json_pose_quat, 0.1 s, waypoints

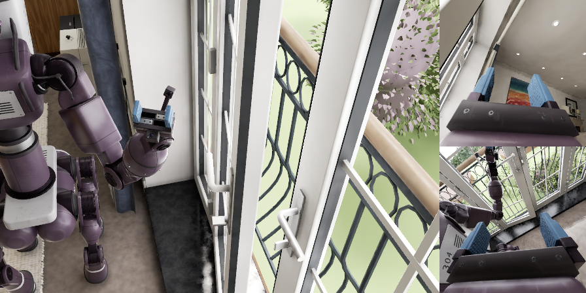R 468 -111 1179, 24 93 -28, 92 -30 -24, 94. L 580 464 1261, 52 -12 85, -36 -93 9, 64. Camera 1402 382 1862, -72 22 -66, 27 96 2
{"right": {"position": [0.468, -0.111, 1.179], "rotation": [0.426, -0.687, -0.408, -0.425], "gripper": 0.094}, "left": {"position": [0.580, 0.464, 1.261], "rotation": [0.191, 0.277, -0.006, 0.942], "gripper": 0.064}}

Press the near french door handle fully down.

{"right": {"position": [0.468, -0.112, 1.178], "rotation": [0.426, -0.685, -0.408, -0.427]}, "left": {"position": [0.585, 0.463, 1.238], "rotation": [0.296, 0.221, 0.147, 0.917]}}
